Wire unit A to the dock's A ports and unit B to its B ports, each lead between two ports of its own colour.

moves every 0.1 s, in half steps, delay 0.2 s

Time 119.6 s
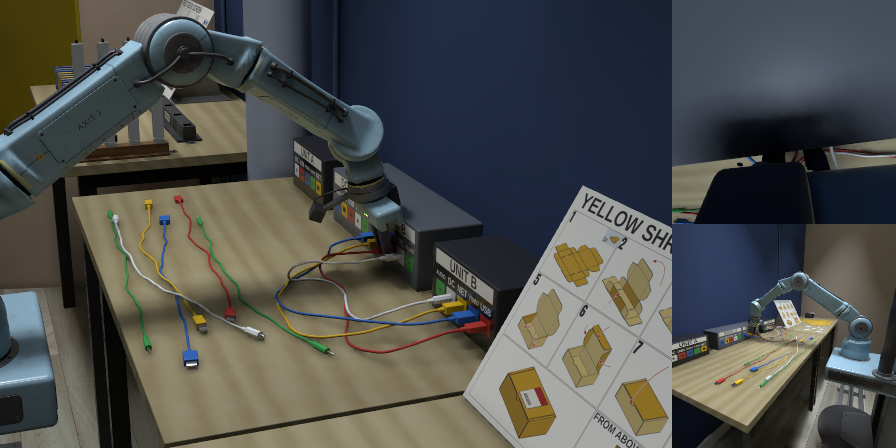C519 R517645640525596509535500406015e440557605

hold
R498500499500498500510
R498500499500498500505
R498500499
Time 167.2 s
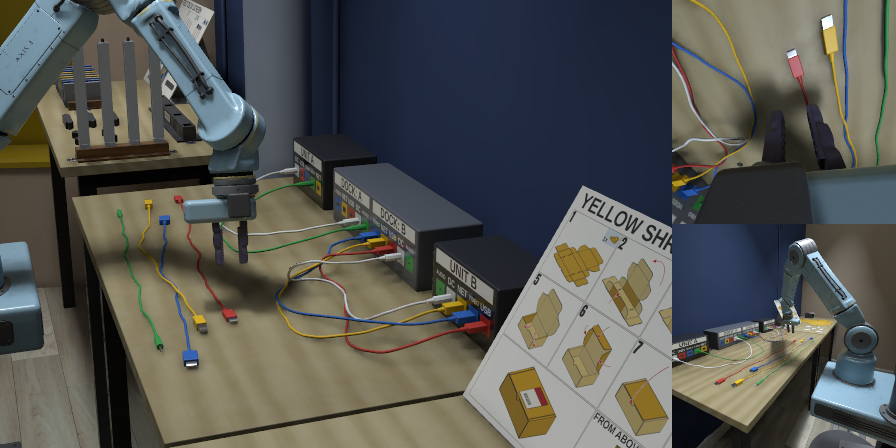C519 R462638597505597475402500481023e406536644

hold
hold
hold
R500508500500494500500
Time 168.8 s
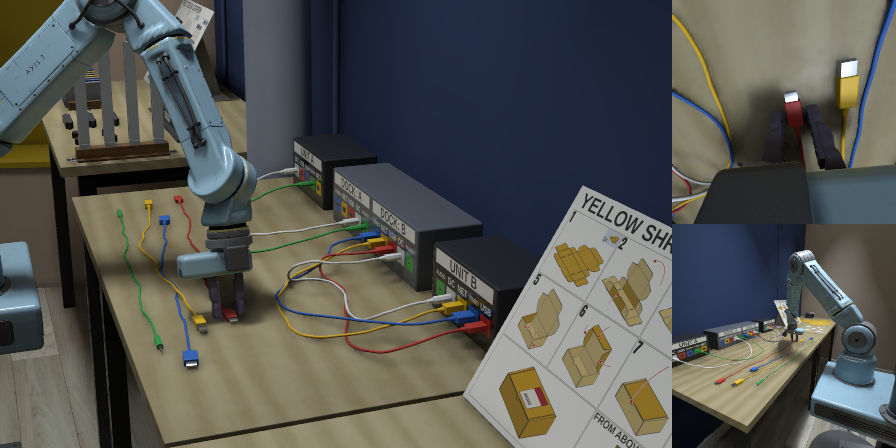C519 R462654592510597476408500461023e415542634

hold
hold
hold
hold
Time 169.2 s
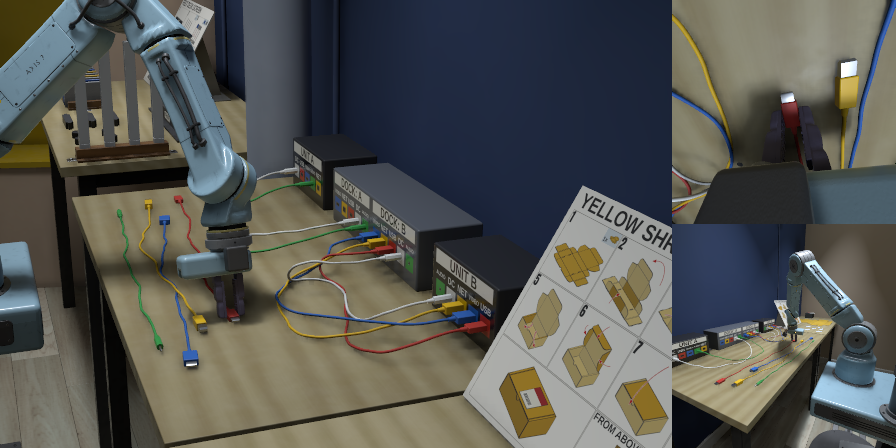C519 R462654592510597476408500461015e415542634

hold
hold
hold
R501476503500498500500
R501450506500494500500
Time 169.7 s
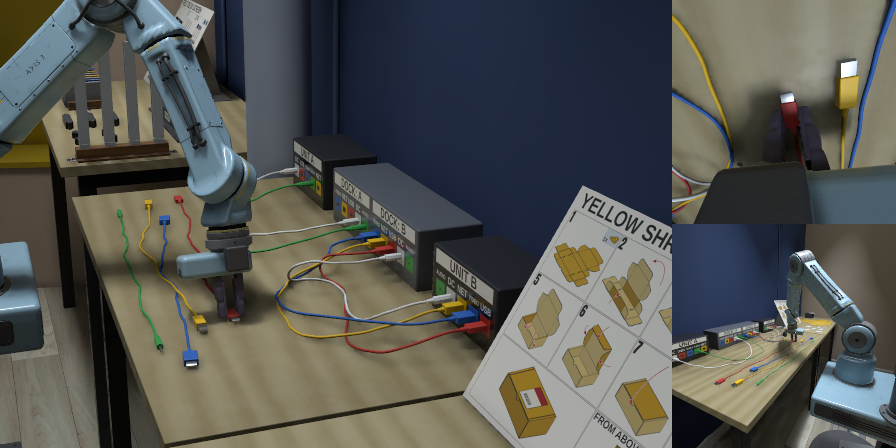C519 R462654592510597476408500461015e415542634

R506434519500482500500
R512434535500470500500
R515442549500466500500
R520456560500464500500
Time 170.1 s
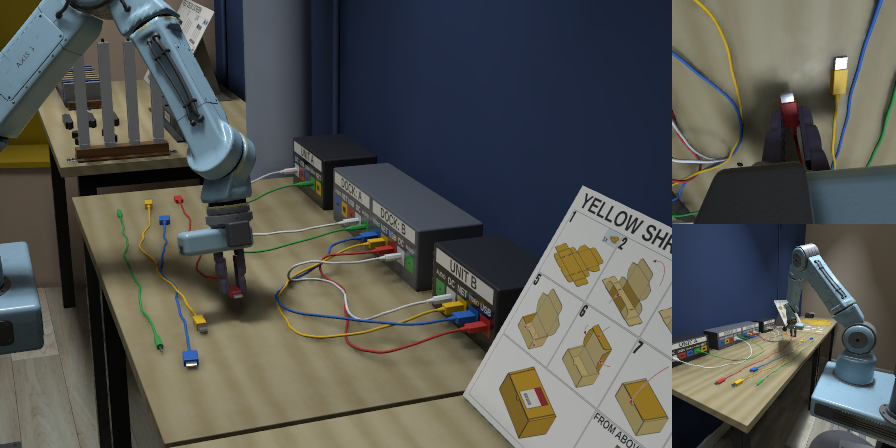C519 R463642596513597477414500449015e406535636

R523474572500464500500
R525488580500464500500
R528496587500464500500
R528500590500464500500
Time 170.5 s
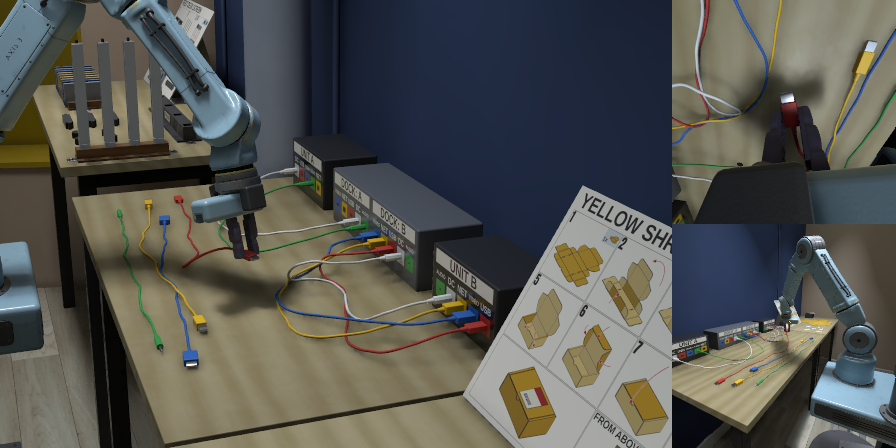C519 R468635613519596482433500426015e400531639

R527500591500464500500
R526500589500462500500
R526500589500464500500
R526500589500464500500
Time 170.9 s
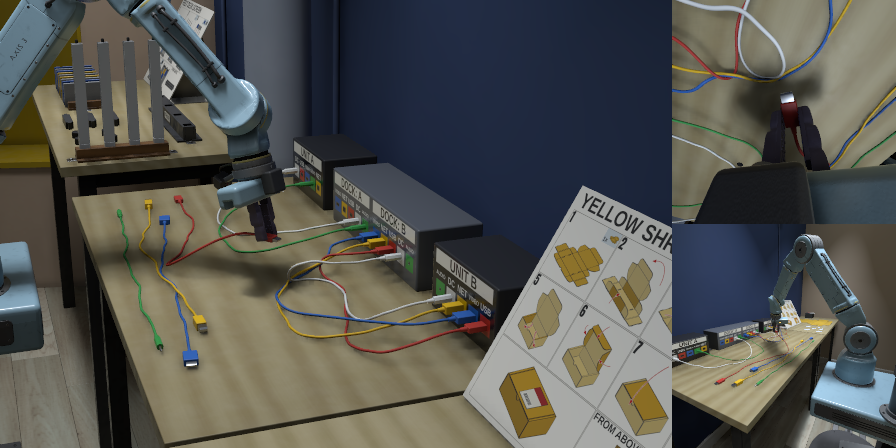C519 R474635633523596488456500410015e400532644

R525500590500464500500
R527500591501464498500
R526500589501464498500
R526500589500464500500
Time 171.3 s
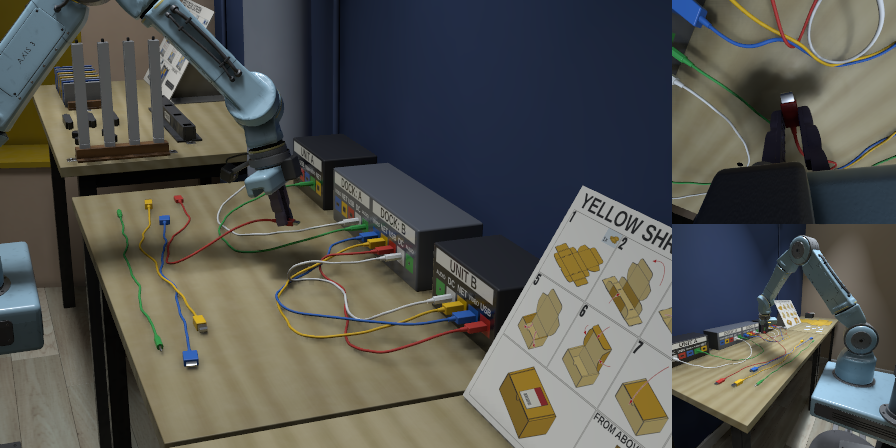C519 R479635650526596494478500402015e402535648

R525502590502464501500
R525502590502464501500
R526508579500464500500
R528516573501466498500
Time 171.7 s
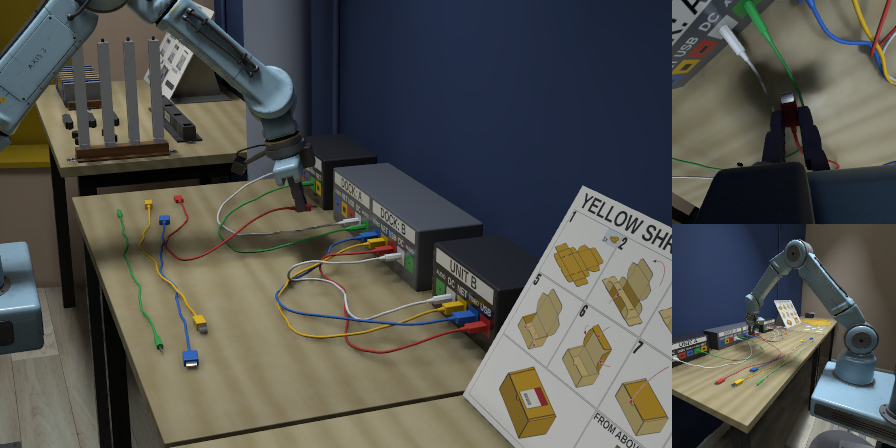C519 R484635669526597501505500400015e406539652

R530530552501468498500
R532542534500470500500
R536540522500478500500
R533528515501486498500
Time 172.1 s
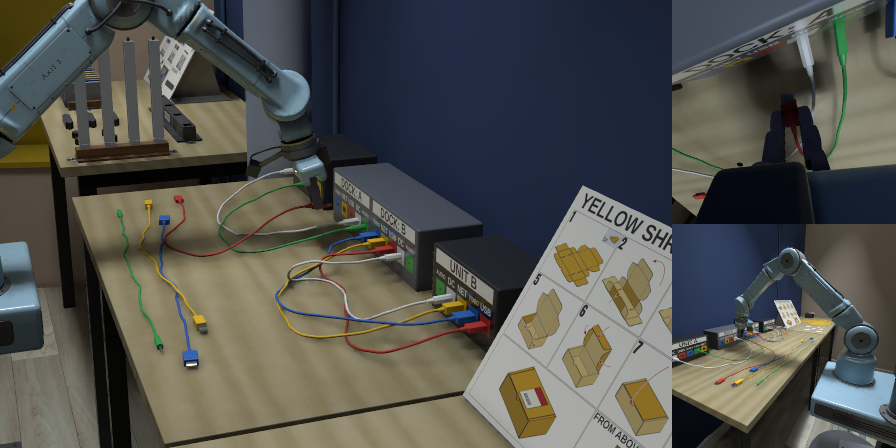C519 R492642682525597508532500405015e414547654

R522514508
hold
hold
hold
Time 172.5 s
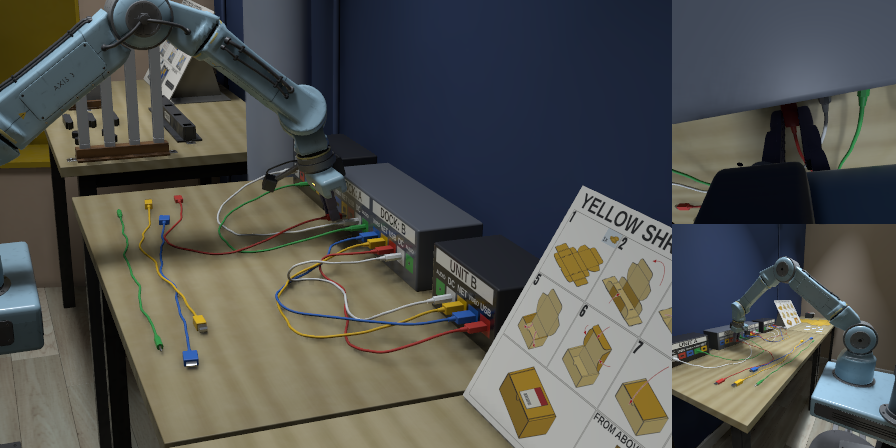C519 R495645683525596510536500407015e419552654

R506500502498500503500
R511500505497500505500
R515502506
R514500505
R514500505
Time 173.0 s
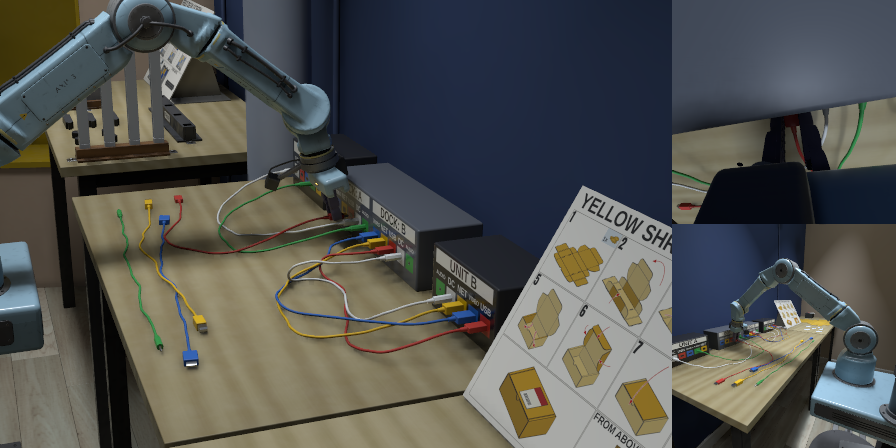C519 R497645684523597508536500407015e420554655

R514498505
R514498505
hold
hold
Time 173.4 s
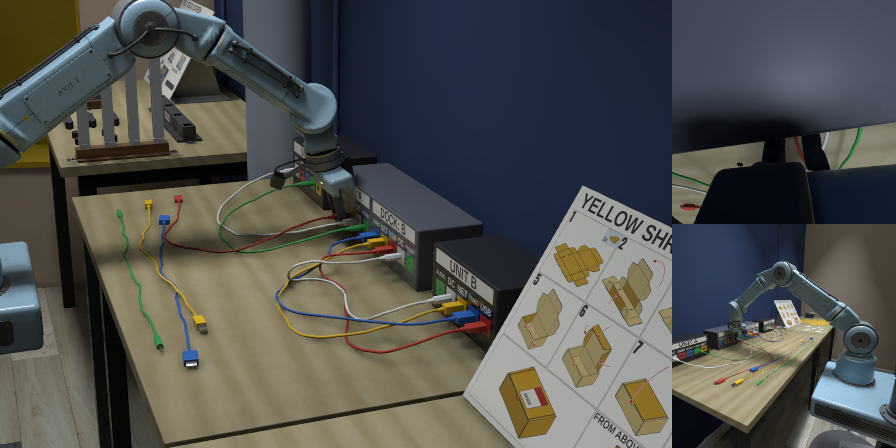C519 R499645685522597508535500406015e421556655

R509500504502498497500
hold
hold
R517500507
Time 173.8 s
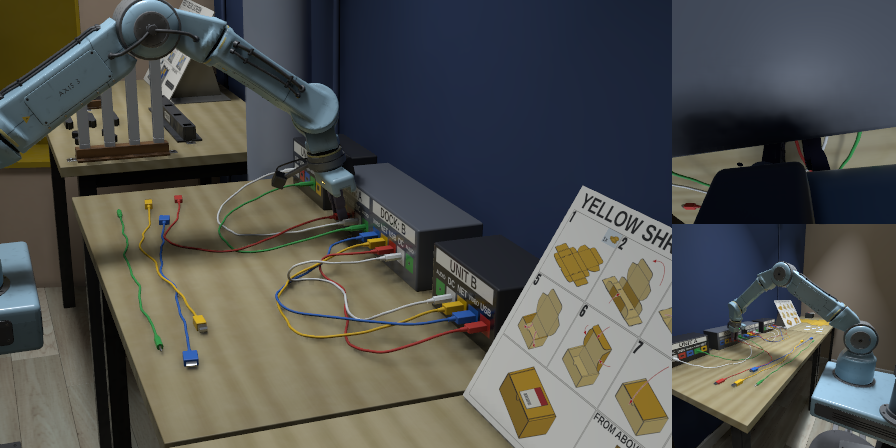C519 R499645685522597508535500406015e421556655

R523500509
R525500510
R515500506
R506500502
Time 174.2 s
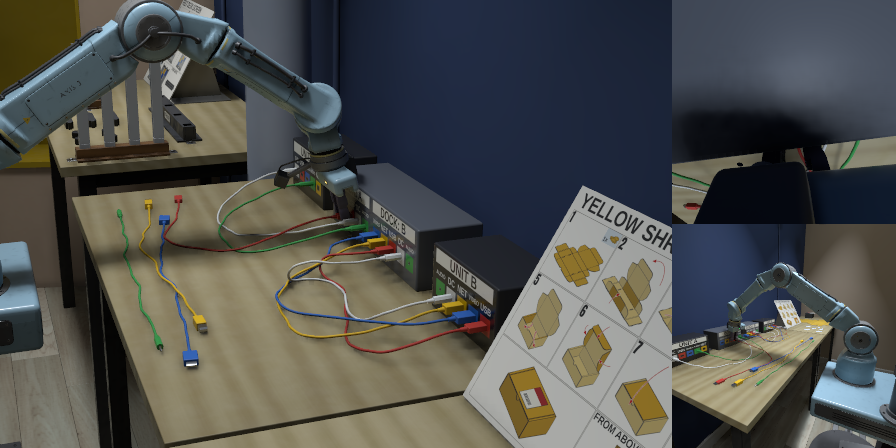C519 R500645685521598508535500406015e422558656

R498500499
R496500499
hold
hold
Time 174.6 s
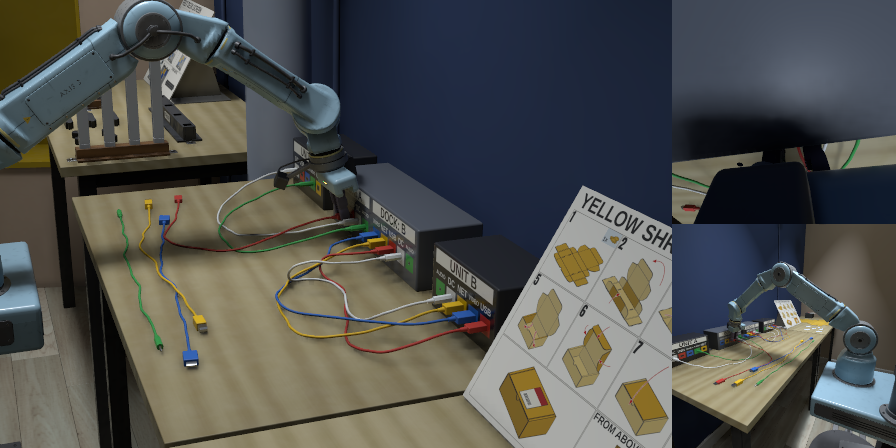C519 R500645685523597509536500407015e421556655

R496498499499500502510
R496498499499500502505
R496498499500500500500
R498500499
